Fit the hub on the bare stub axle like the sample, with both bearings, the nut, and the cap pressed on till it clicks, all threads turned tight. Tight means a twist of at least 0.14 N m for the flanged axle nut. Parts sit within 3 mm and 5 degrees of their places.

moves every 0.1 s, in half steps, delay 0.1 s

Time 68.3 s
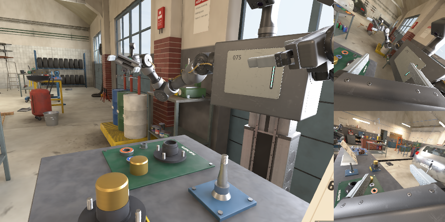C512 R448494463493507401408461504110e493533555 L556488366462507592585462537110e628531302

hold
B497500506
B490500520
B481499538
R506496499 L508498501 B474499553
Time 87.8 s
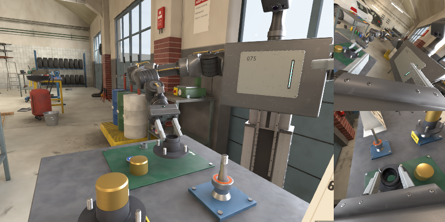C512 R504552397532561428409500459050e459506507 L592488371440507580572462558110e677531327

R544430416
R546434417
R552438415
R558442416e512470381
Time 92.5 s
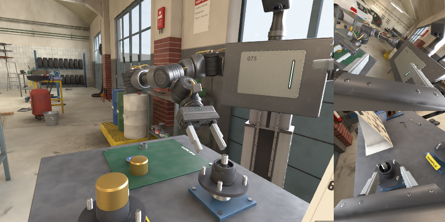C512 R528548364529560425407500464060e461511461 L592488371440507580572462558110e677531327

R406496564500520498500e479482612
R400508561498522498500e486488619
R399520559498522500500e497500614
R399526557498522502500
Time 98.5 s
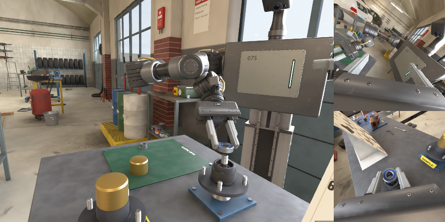C512 R534543356506557418400500493039e471504437 L592488371440507580572462558110e677531328

hold
hold
hold
R500504502
R500510502
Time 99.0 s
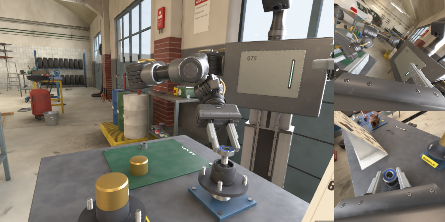C512 R534544355506557418400500493039e471505437 L592488371440507580572462558110e677531328

R500514500
R500514500
R500508500
R500506502
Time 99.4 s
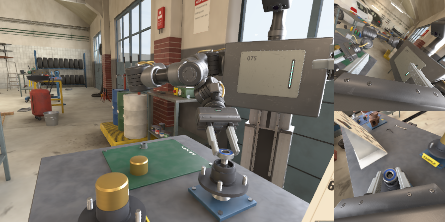C512 R534547355506557418400500493039e471508438 L592488371440507580572462558110e677531328

hold
hold
R500500500500500500500
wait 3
R500502500500498500511
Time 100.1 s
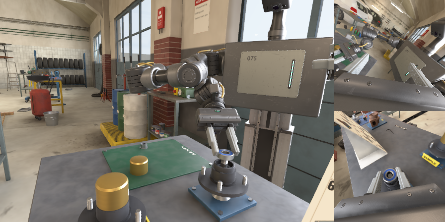C512 R534547356506557418400500493039e471509438 L592488371440507580572462558110e677531328

hold
R500502500502500500500
R500500502502502500500
R500486502
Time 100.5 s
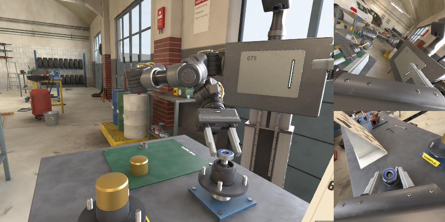C512 R534547356506557418400500492050e471509439 L592488371440507580572462558110e677531328

R499476506
R500476504
R500486502500500500472
hold
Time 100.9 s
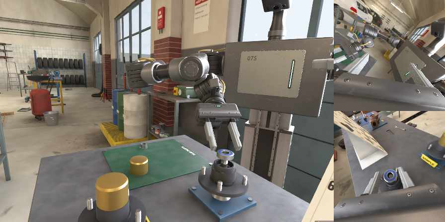C512 R534543356506557418400500493050e471505437 L592488371440507580572462558110e677531328

R500502500
R500504500
R500506500
R498510500
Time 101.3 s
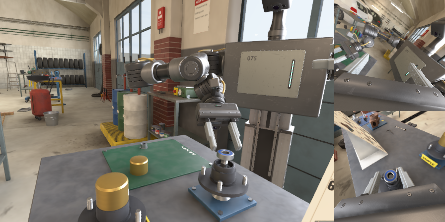C512 R534544356506558418400500493050e471504437 L592488371440507580572462558110e677531328

R498518500
R500524500
R500534502
R500540500
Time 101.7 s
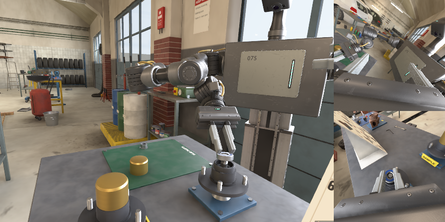C512 R534546356506557418400500493022e471508438 L592488371440507580572462558110e677531328

R498542500
R500544500
R500544498
R500546500
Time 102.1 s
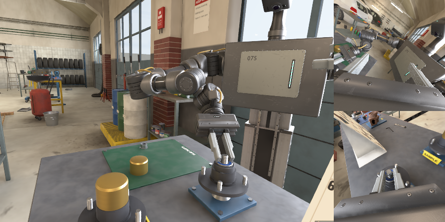C512 R534551356506556418400500493022e471515441 L592488371440507580572462558110e677531328

R498550502
R498552502
hold
hold
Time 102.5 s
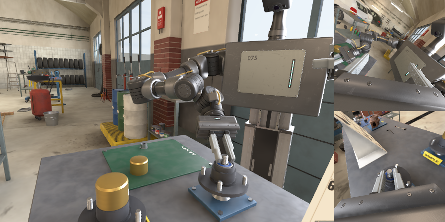C512 R535552356506553415400500493022e471520445 L593487372440507580572463558110e678531328

hold
hold
R496526500
R494500501
